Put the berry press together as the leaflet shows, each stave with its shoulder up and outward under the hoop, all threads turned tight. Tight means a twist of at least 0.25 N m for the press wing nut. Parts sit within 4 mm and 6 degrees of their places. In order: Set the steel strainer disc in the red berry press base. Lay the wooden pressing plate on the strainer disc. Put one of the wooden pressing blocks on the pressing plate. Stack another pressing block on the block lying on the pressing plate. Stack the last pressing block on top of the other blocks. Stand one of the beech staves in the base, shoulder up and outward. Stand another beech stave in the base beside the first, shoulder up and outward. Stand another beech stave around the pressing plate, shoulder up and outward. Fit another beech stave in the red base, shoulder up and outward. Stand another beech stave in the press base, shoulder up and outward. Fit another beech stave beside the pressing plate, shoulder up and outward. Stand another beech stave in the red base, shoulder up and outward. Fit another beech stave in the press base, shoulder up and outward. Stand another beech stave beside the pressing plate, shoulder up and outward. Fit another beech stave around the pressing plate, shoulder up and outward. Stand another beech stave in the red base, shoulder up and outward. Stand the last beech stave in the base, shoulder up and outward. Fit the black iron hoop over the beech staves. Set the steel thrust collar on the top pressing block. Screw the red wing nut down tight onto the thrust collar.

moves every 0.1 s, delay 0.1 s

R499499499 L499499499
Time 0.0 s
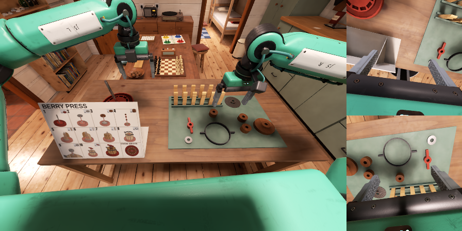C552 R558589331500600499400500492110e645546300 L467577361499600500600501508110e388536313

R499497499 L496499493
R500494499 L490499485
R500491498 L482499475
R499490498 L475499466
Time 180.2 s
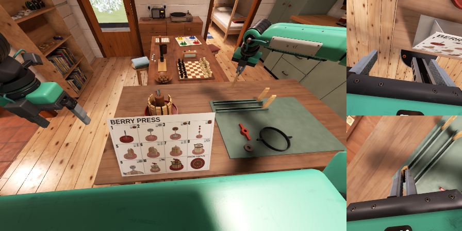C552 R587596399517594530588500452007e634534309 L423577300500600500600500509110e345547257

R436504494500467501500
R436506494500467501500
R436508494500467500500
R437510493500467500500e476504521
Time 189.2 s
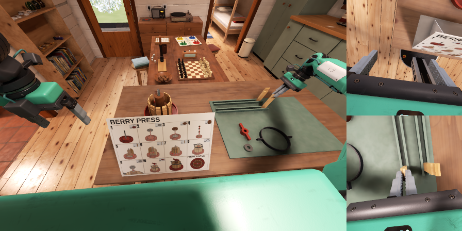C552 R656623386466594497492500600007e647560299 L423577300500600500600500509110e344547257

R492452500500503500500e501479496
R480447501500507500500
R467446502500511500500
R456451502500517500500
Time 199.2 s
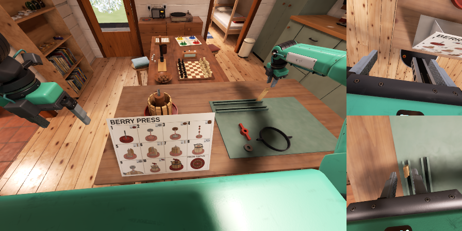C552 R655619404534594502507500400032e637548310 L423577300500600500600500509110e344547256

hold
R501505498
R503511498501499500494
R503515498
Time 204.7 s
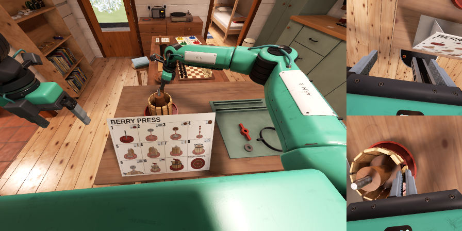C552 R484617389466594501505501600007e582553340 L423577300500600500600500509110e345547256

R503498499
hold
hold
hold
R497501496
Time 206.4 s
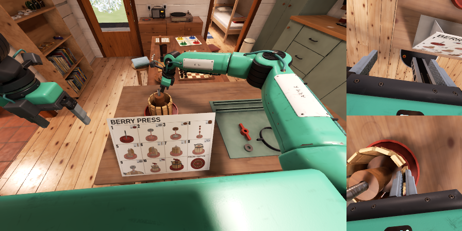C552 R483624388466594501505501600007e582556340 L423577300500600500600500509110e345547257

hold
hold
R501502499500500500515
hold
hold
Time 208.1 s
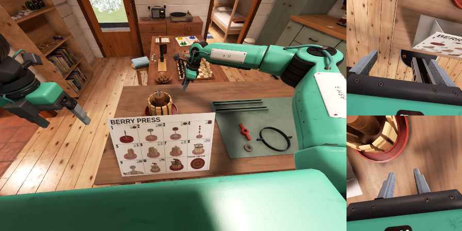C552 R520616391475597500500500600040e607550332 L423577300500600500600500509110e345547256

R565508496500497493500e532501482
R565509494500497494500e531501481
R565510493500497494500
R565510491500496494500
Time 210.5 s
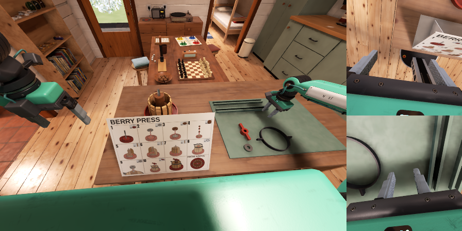C552 R644642363500600500479500598040e660559275 L423577300500600500600500509110e344547257

hold
R498499499
R497499499
hold
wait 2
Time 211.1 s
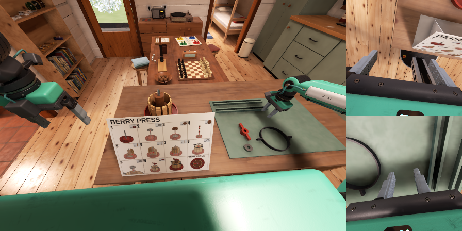C552 R643642363500600500479500598040e660559275 L423577300500600500600500509110e344547257

B498500497
B490499484
B479498467
B472497455
B472497456
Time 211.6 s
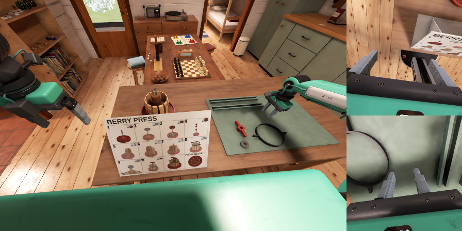C552 R643642362500600499479501598040e662559268 L423577299500600500600500509110e346547256

B480498468
B491499486
hold
hold
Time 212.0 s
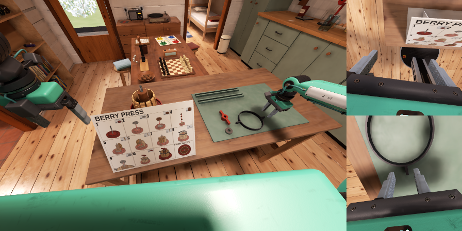C551 R643642364499600500479500598040e658559277 L423576301499600501600501509110e343547259

hold
hold
hold
hold
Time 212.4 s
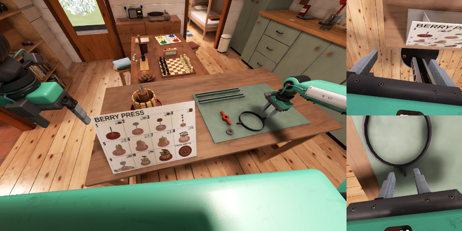C552 R643642363500600500479500598040e659559275 L423576300500600500600500509110e344547257

R499499501
hold
hold
R505505499500500500494
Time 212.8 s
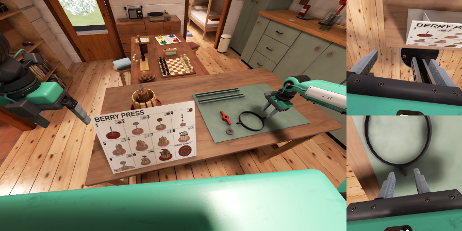C552 R643642363500600500479500598040e660559275 L423577300500600500600500509110e345547257

R510513500501499500488
R510520501
R507522500
R503521499
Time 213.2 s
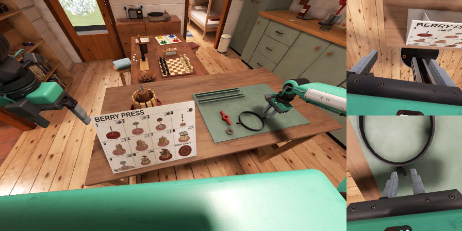C552 R646649364499600500478500597028e659561277 L423577300500600500600500509110e344547257

R500518499
R497512498
R496506498500500499472
hold
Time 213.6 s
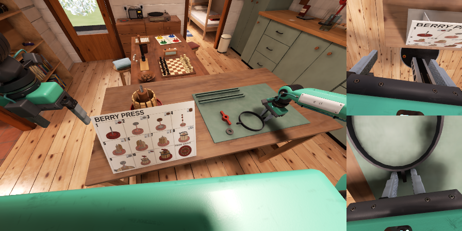C552 R646656363500600500478500597028e658562278 L423577300500600500600500509110e344547257

hold
hold
hold
R500494500
R500490500
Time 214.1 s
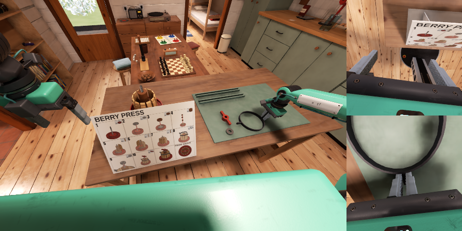C552 R646656363500600500478500597007e658562278 L423577300500600500600500509110e344547257

R498484501
R495479502
R489473503
R483470504500501501500
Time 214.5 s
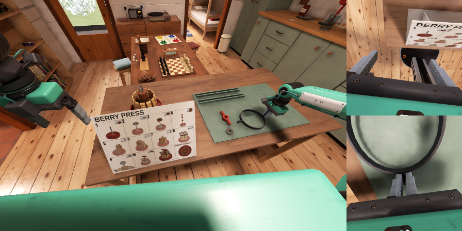C552 R645650364501600500477500597007e658561277 L423577300500600500600500509110e344547257

R475468504
R467467505e496491508
R459466505500501501500e495489512
R453465505
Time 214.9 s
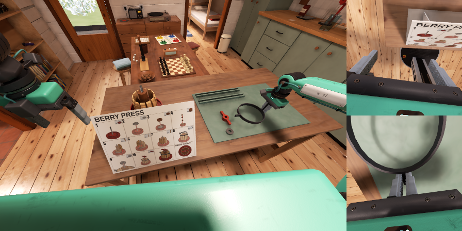C552 R634637367501600501479500598007e658557279 L423577300500600500600500509110e344547257

R447465504499501501500
R443465504499501501500
R440465505500501501500
R439468505500501501500e484485528
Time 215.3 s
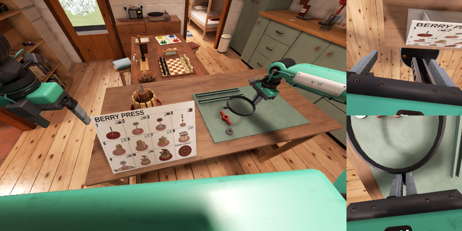C552 R612623369501600500480500598007e654553287 L423577300500600500600500509110e344547257

R438470504500501501500e479483533
R438470504500501501500e477484533
R437472504500502502500e474485534
R437473504
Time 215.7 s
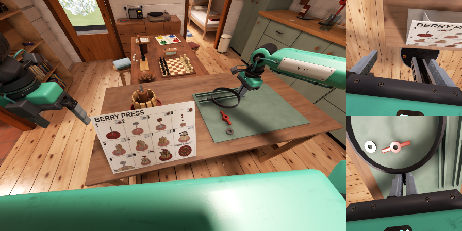C552 R589612370501600500482500598007e647548297 L423577300500600500600500509110e345547257

R436475504500501501500
R436476504500501501500
R436477505500501501500e459484535
R436479505500501501500e456484533
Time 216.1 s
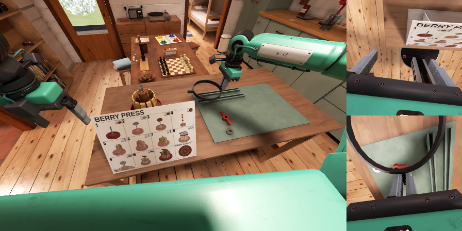C552 R562602372501600500485500599007e634542312 L423577300500600500600500509110e345547257

R435480504500501501500e454486531
R435482504500501502500e451488529
R434484505500501502500
R435487505500501501500
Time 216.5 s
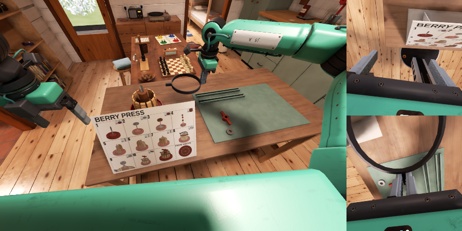C552 R532593375501600500487500599007e609534327 L423577300500600500600500509110e345547256

R434491505500501501500
R434494505500501501500
R437500505501501501500
R440505506501501502500e443504512
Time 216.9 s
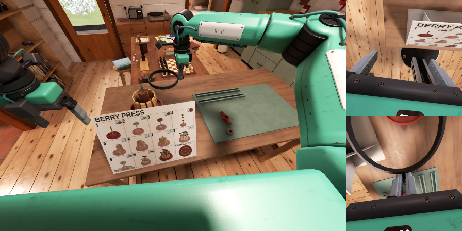C552 R507591377501600499489501599007e590533334 L423577300500600500600500509110e345547256

R448514505500501502500
R458522505500501501500
R472529504
R483531503
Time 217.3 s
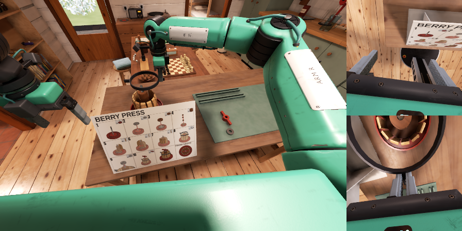C552 R482598379501600500491501600007e566538339 L423577300500600500600500509110e345547257

R494530501
R500525500
R502519500
R501513499
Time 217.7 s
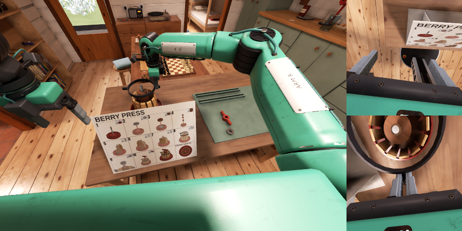C552 R479610380501600500491500600007e563544340 L424577300500600500600500509110e345547256

R501506499
hold
hold
hold
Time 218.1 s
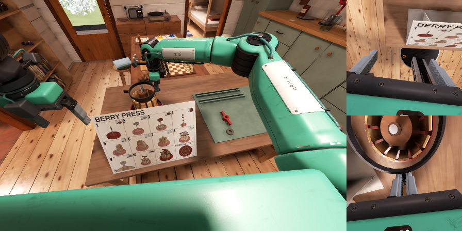C552 R479613380501600500490500600007e563545340 L423577300500600500600500509110e345547256

hold
hold
R503499499
hold
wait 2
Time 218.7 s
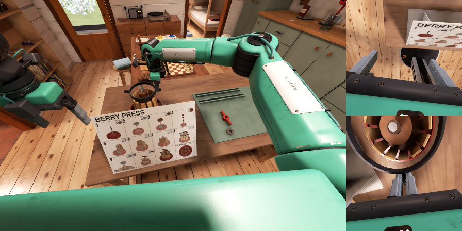C552 R480613380501600500490500600007e564545340 L423577300500600500600500509110e345547256

R500503499
R499508500500501502500
R499511500
R501511500
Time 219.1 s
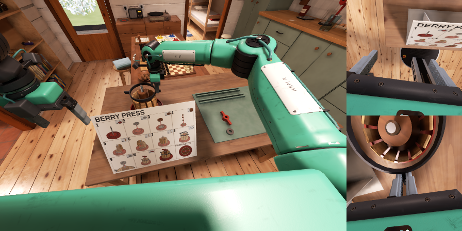C552 R479617380500600500491500600007e564547340 L423577300500600500600500509110e345547257

R501510499
R501510499
R500509499
R501509499
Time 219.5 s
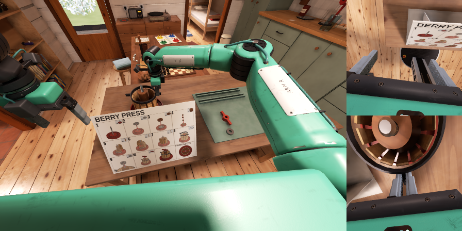C552 R479622381500600500491500600007e563550341 L423577300500600500600500509110e345547257

R501508499
R501507498
R501506498
R501504499
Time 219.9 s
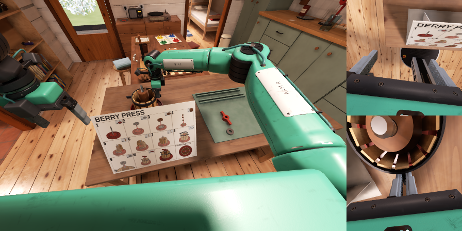C552 R479625380500600500491500600007e563551341 L423577300500600500600500509110e345547256

R501502499
hold
hold
hold
R501500499500500499518
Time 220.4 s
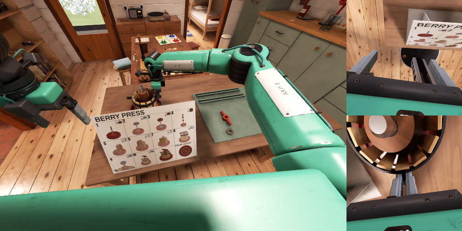C552 R479626381499600500491500600007e563552341 L423577300500600500600500509110e345547257

hold
hold
hold
R503493499
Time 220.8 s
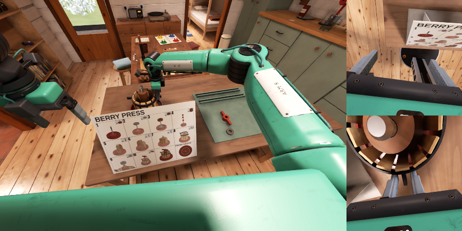C552 R479627380501600500491500600025e563552341 L423577300500600500600500509110e345547257

R506483500
R515474503500499501540
R527470508500498502540e523484498
R542472508500495504540
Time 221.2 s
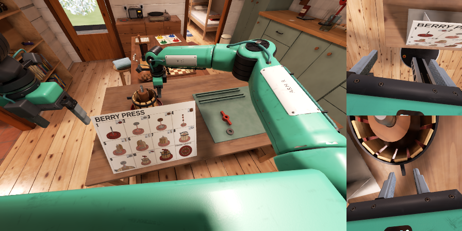C552 R485618382499600500490500599060e569547340 L424577300500600500600500509110e346547257

R555478503499491506530
R563486495499488508500
R565494489498486508500
R564500483497486509500
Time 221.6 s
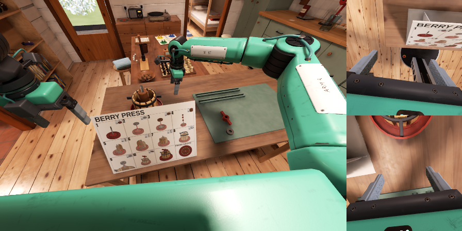C552 R509611382489599498474499597090e596546335 L423576300500600500600500509110e345547257

R563505480496486510500e565513474
R563508478496487510500
R562510476495487510500
R560513473494488511500
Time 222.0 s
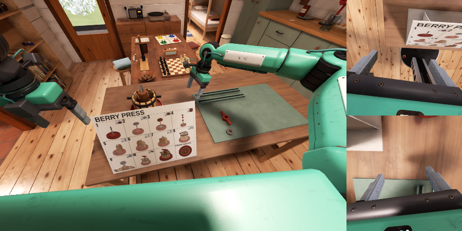C552 R535614373476596489456499590090e623552323 L423577300500600500600500509110e345547256

R559516471493488512500
R558518470492489512500
R556519469491489513500e533517465
R553521468490489513500
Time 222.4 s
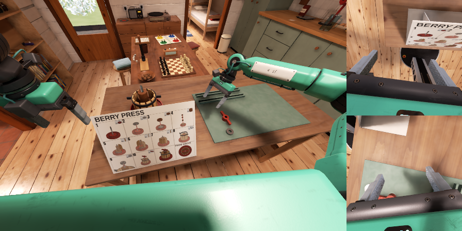C552 R559622361462588473442499581090e642561306 L423577300500600500600500509110e345547257

R551524467489489513500
R547525468489490512500
R542525471490492510500
R534524474492494507500
